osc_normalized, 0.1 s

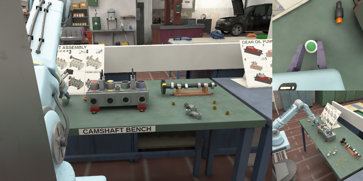R 709 127 46, 60 -16 -79, -27 -96 -1, 32. Base. Camera -208 -170 395, 94 -4 -34, -5 -100 -2

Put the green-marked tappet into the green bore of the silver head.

[-0.011, -0.082, 0.114, 0.009, 0.010, -0.051, 0.37, 0.000, 0.000, 0.000]
